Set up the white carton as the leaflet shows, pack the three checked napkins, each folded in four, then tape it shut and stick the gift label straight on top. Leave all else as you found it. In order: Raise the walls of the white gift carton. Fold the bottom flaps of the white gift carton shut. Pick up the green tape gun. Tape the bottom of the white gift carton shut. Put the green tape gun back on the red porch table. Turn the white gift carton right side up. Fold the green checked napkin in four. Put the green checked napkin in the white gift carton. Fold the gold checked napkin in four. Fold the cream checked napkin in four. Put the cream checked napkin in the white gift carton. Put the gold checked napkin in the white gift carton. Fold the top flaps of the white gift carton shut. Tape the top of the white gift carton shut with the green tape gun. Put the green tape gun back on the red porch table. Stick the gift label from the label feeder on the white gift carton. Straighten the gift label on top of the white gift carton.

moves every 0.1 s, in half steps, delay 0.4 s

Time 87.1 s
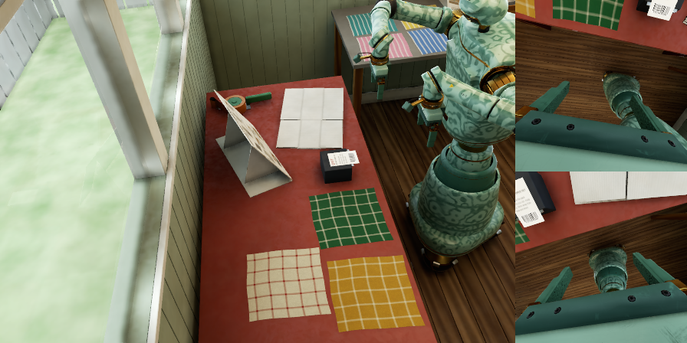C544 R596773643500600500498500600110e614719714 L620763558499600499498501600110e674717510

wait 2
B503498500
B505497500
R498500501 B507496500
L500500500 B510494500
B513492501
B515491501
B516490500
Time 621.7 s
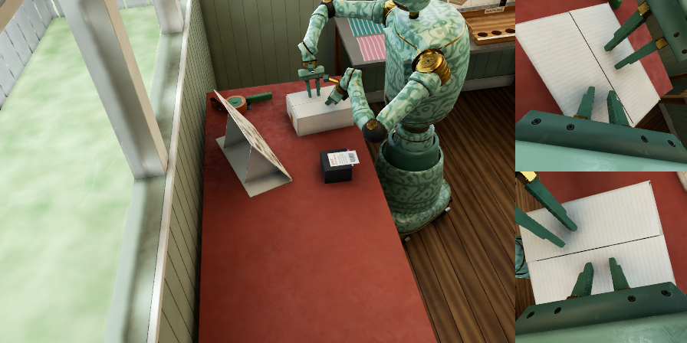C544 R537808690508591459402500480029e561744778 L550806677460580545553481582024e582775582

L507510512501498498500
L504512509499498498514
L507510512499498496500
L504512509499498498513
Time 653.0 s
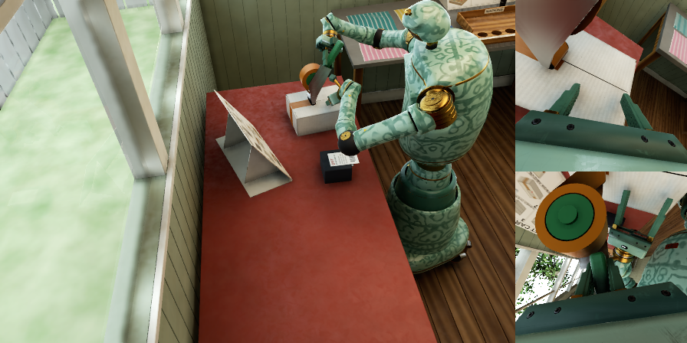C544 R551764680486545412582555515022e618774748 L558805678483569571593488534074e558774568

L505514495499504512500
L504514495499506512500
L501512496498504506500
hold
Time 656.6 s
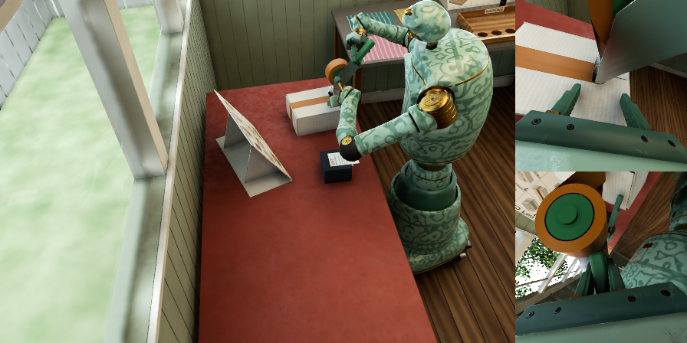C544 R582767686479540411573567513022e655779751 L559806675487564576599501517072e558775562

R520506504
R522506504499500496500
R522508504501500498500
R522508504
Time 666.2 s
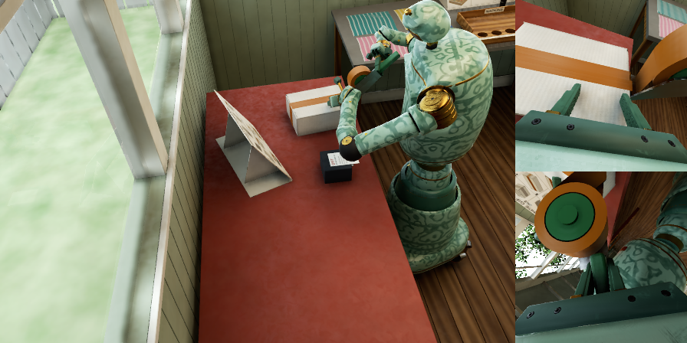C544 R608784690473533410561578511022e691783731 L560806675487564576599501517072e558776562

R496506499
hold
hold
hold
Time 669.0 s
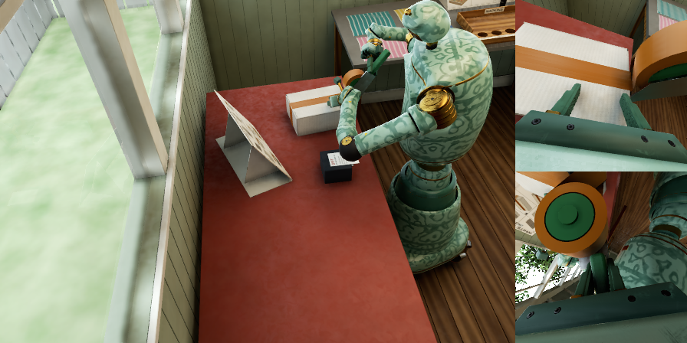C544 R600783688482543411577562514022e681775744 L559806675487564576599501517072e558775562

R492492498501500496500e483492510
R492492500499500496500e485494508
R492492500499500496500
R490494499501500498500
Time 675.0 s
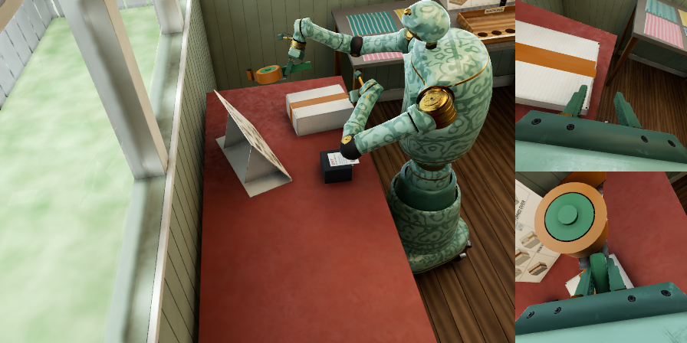C544 R505784705459590485515522596022e589769728 L580800673487565575598500517050e559777566

R461520512520488518500
R483508508
hold
R502496501
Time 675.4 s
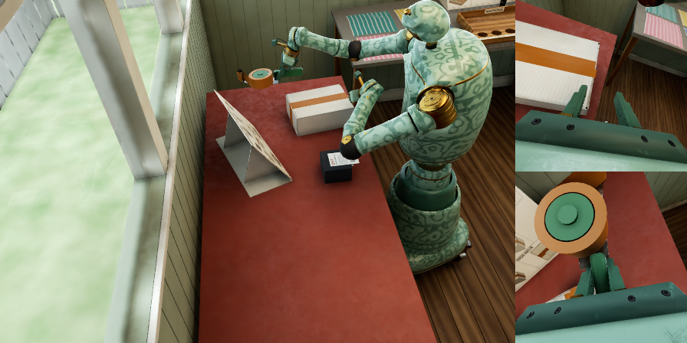C544 R495790708451587497505506600022e586771723 L580800673487565575598500517050e559777566

hold
hold
L493494488505496491500
L486490477510494480497
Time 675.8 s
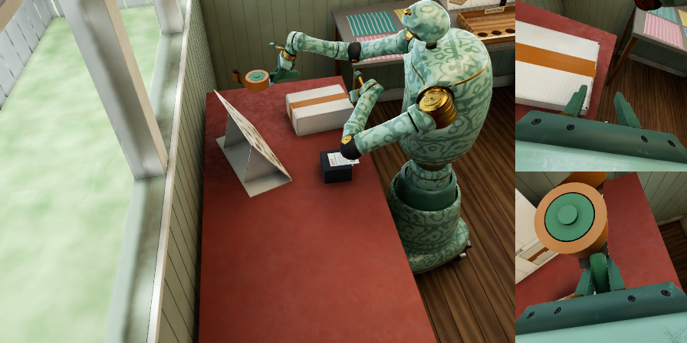C544 R491792709446584500500500600022e586772722 L580800673487565575598500517050e559777566

L483490472513492475500
L483488472513492477500
L483488472513492477500
L483488472513492475500
L480488474513492477500
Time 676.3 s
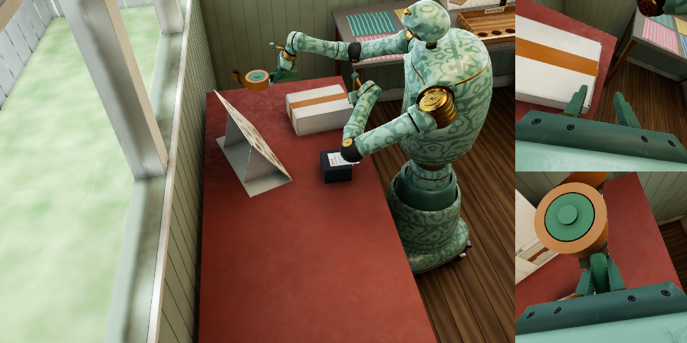C544 R491792709446584500500500600022e586773722 L578799670490563577598492520047e560778561

L482488474513492477497
L482488474513492477500
L483488472513492477500
L485492465513492475500
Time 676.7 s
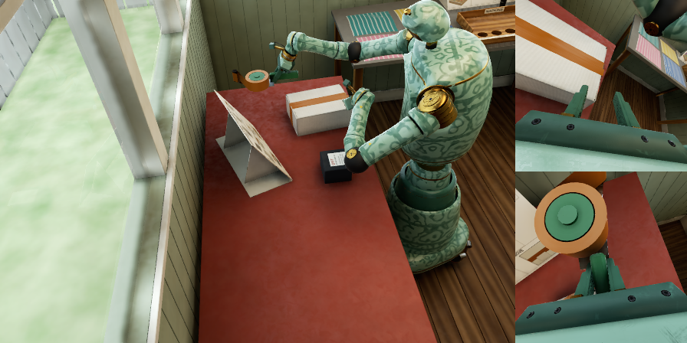C544 R491792709446584500500500600022e586773722 L574796664496557582593472524047e562780549

L489494457513492475500
L490494454513492475500
L492496454513492475496
L490496456513492475500
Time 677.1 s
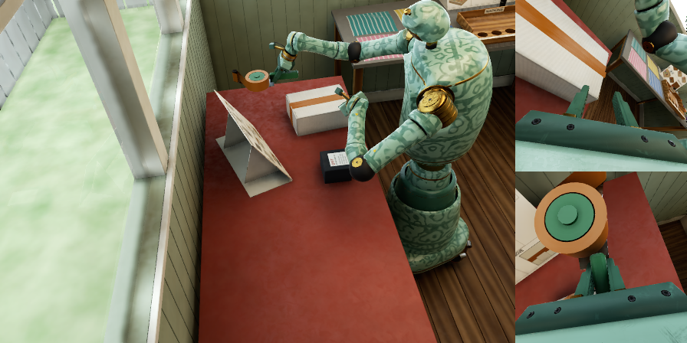C544 R491792709446584500500500600022e586773722 L570794658500549587584453526044e565780539

L490496456513492475500
L488496453513492475500
L488496453513492475500
L488496455513492477500
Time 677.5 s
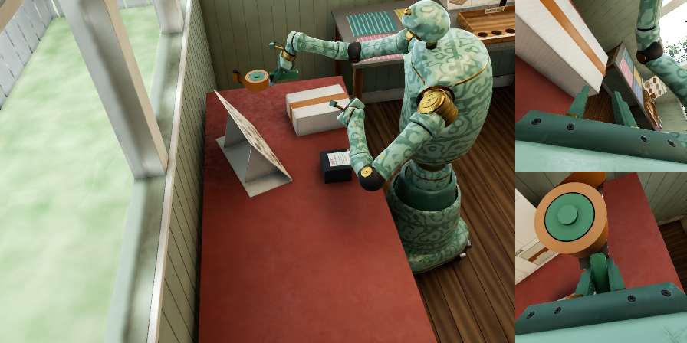C544 R491792709446584500500500600022e586773722 L567793648504539592571434525040e571779526

L488494455513492477496
L490496456513492475500
L491496452513492475500
L499500444513492477500
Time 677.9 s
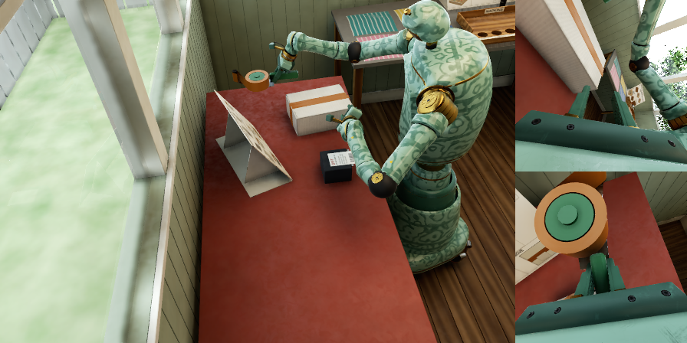C544 R491792709446584500500500600022e586773722 L564792638504529596555419522040e578775514

L506506435513492477500
L509510430513492477500
L510510428512492479497
L509508430514494479500e574502473
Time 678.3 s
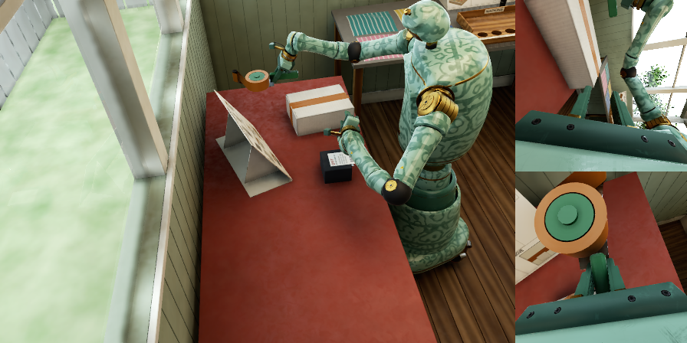C544 R491792709446584500500500600022e586773722 L561792627503519598537409517036e588777507

L511508430515494477500e576508480
L511510430513492477500e575506486
L509512430512494479500e576514495
L514518437508496486500e570520503
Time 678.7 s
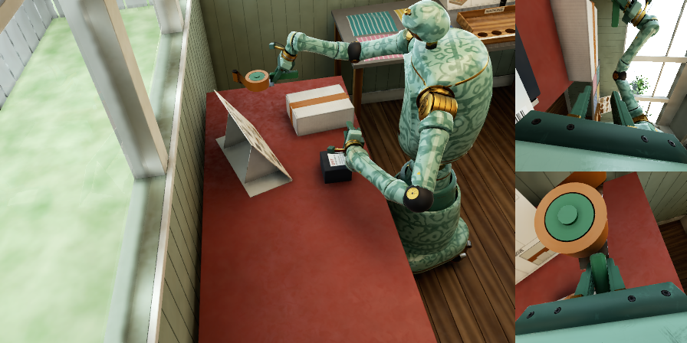C544 R491792709446584500500500600022e586773722 L562793612499510599520402510033e604777498

L517526449504500495497e558522508
L517528455e551524512
L516528457500500500500e548522514
L517528455e545522517
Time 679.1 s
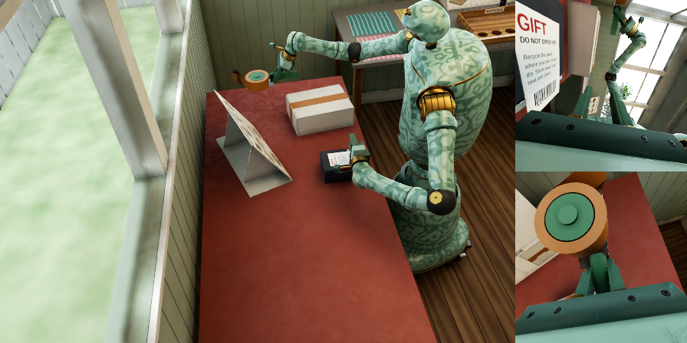C544 R491792709446584500500500600022e586773722 L564796596494501600503400501033e620778494

L516528457e540524520
L511534474e528532527
L507538491e516540532
L504540499e511542534
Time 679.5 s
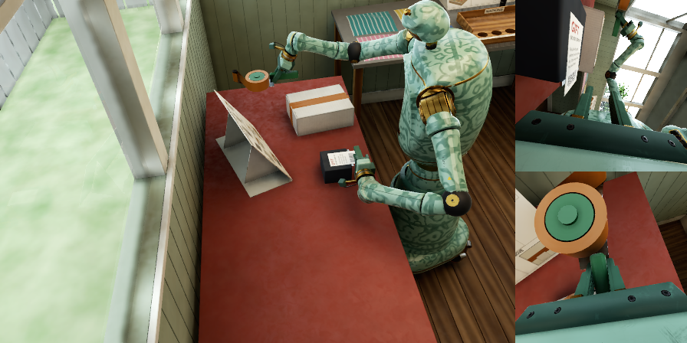C544 R491793709446584500500500600022e586773722 L567802585493500600500400500030e632782496

L502536499e508536531
L502522499
hold
hold
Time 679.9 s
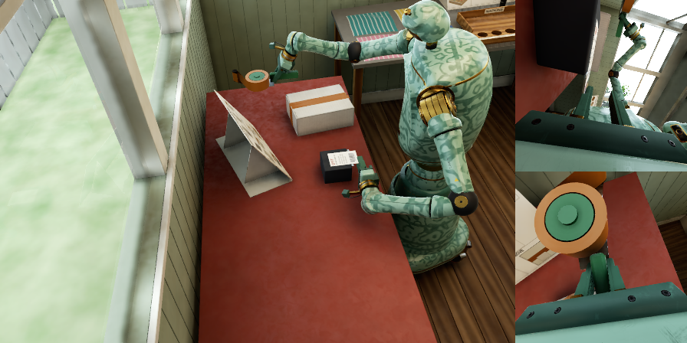C544 R491792709446584500500500600022e586773722 L569809578493500600500400500030e639788502

hold
L501500502
L500502506
L499502510
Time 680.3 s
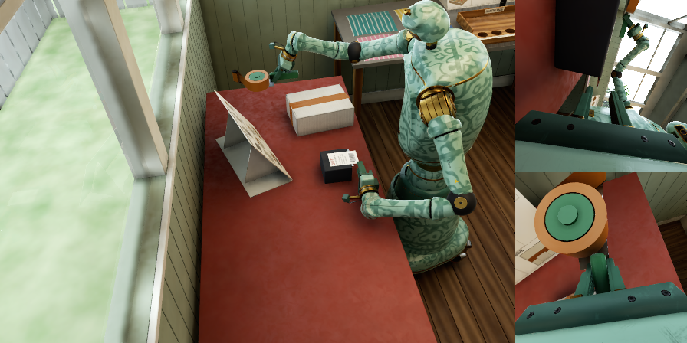C544 R491792709446584500500500600022e586773722 L569814578493500600500400500030e640793506

L499504510
L499502510500500500496
L499502510
L499504510
L499504510
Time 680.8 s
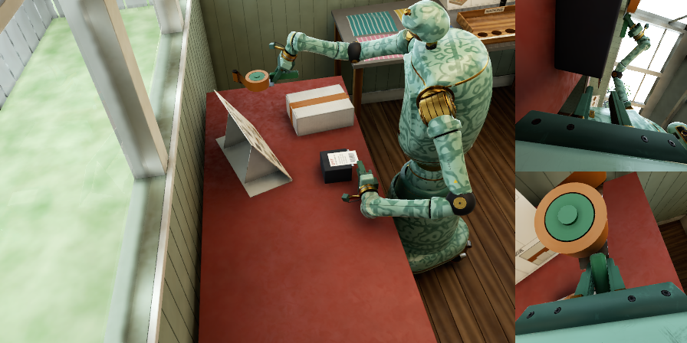C544 R491792709446584500500500600022e586773722 L569815580494500600500400500030e640794506

L499502510
L499502510
L502500509499500502497
L502500509499500502496
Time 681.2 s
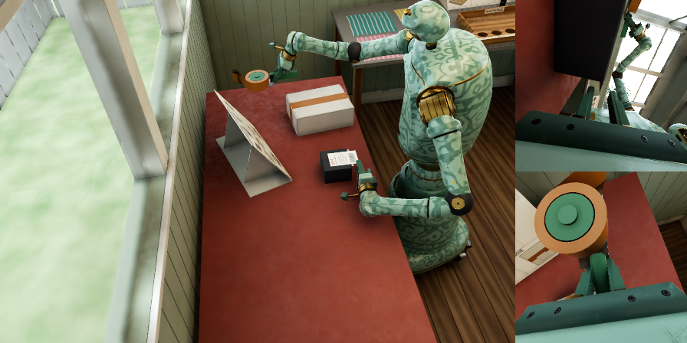C544 R491792709446584500500500600022e586773722 L569816582494500600500400500026e639795507

L501500511500500500500
L501498511
L501498511
L499500510
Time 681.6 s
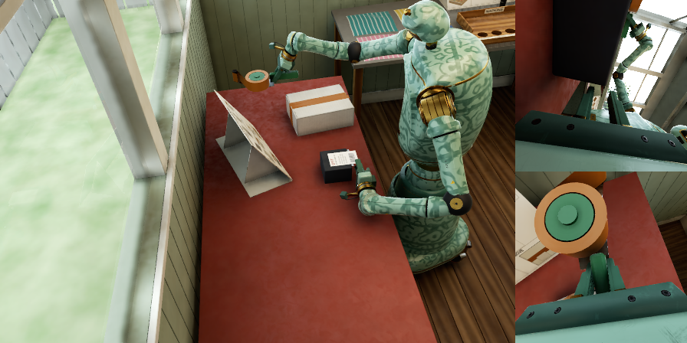C544 R491792709446584500500500600022e586773722 L568816584494500600500400500023e639796509

L499500510
L501500511500500500497
L502498509
L501498504
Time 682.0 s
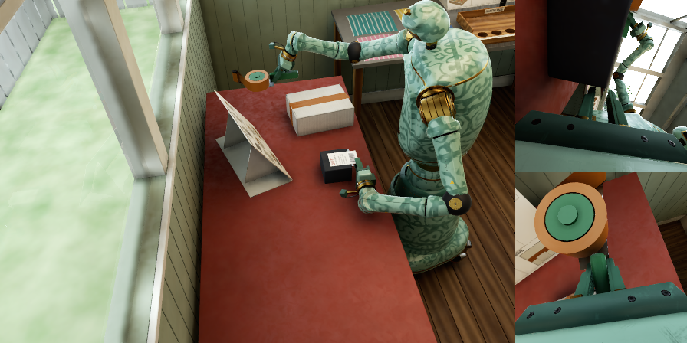C544 R491792709446584500500500600022e586773722 L568816587494500600500400500022e639797510

hold
hold
hold
hold
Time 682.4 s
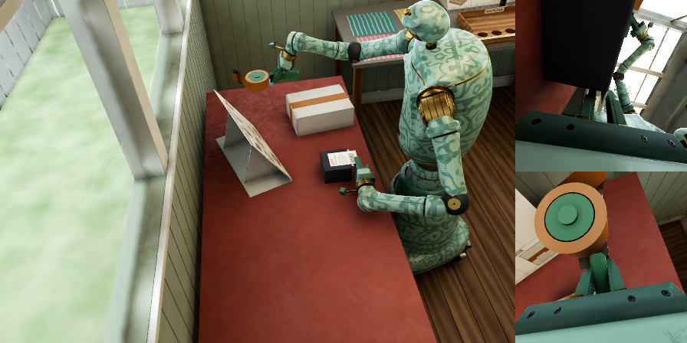C544 R491792709446584500500500600022e586773722 L568816589494500600500400500019e638798510

L502500499500500500490
hold
hold
hold
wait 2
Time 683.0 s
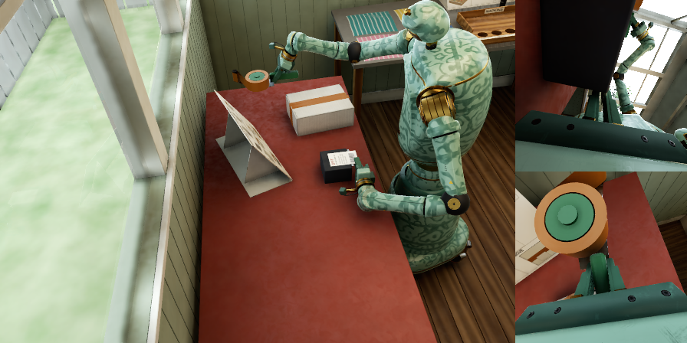C544 R491792709446584500500500600022e586773722 L568816589494500600500400500007e638798511

L502498501500500500503
L502498501500500500503
L500498500500500500496
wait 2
L502500501500500500495
hold
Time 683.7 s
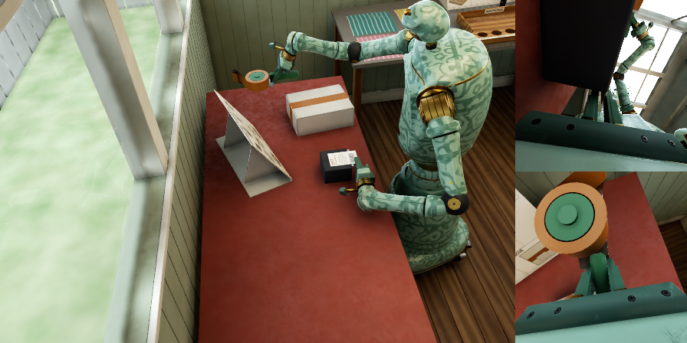C544 R491792709446584500500500600022e586773722 L568816589494500600500400500004e638798511

hold
hold
hold
L506504500
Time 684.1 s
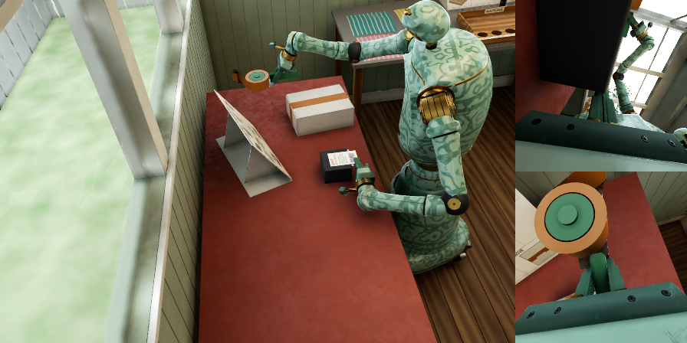C544 R491792709446584500500500600022e586773722 L568816589494500600501400500000e638798510

L508502500
L513502499
L502500499500500500500
R504494499 L502502501
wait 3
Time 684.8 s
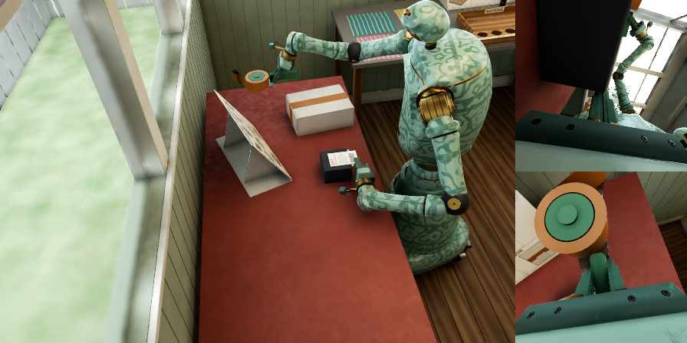C544 R490793709447585500501500600022e586773722 L568816589494500600500400500000e638798510

hold
L502502499
hold
L504498499
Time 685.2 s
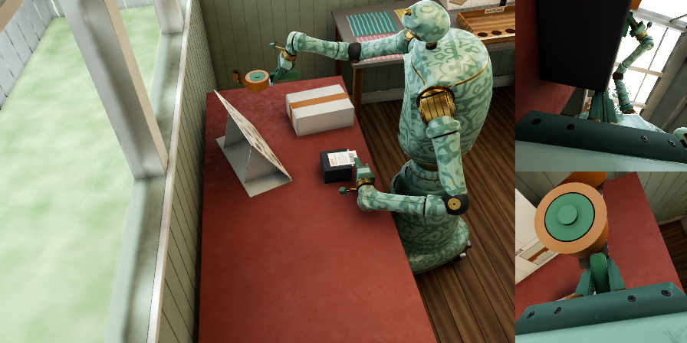C544 R491793709446584500500500600022e586773722 L568816589494499600501400500000e638798511

L504496499
L504494499
L504492499500500500500
L506492500
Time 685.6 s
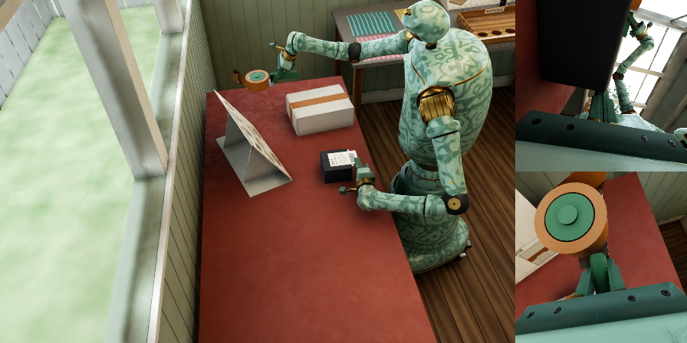C544 R491793709446584500500500600022e586773722 L568816589494500600501400500000e638798510

L504494499
L502494501
L502494501
L502494501
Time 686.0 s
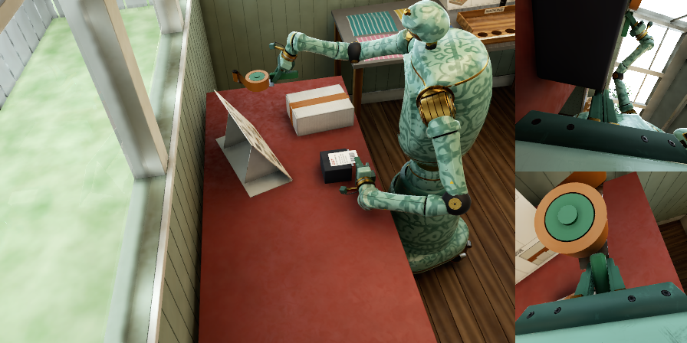C544 R491793709446584500500500600022e586773722 L569815589494500600500400500000e638798510

hold
L502498499
hold
hold
